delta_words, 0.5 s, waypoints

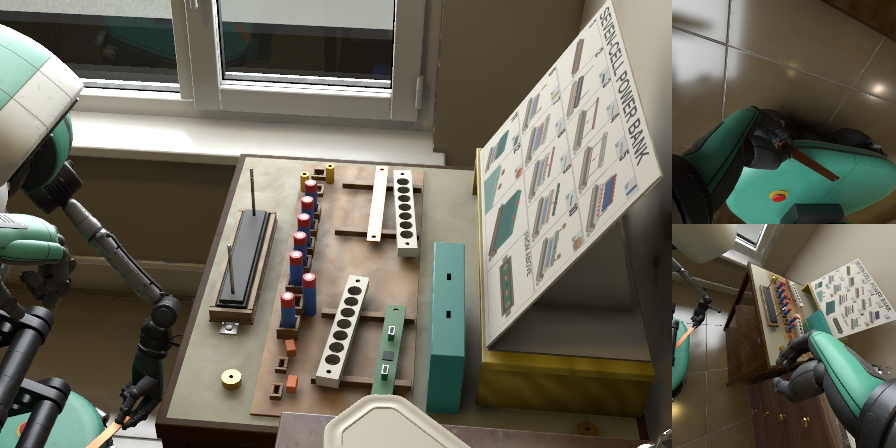R -315 693 760, 0 100 -1, 69 1 73, 18, tips 15 30 124, 24 63 125, 7 63 125, -10 40 66, -22 39 60. L -401 1450 1256, -59 31 -75, -20 -95 -24, 0, tips 15 -42 124, 24 -54 125, 7 -54 125, -10 -40 62, -21 -40 56. Base. Camera 1714, 0 61 79, 100 0 0

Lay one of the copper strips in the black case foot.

R up 1 near 1 close 1t500500500i500500500r500500500l500500500 L up 14 tipaway 0t503474488i497512495m499512493r500500497l500499497 B501500500
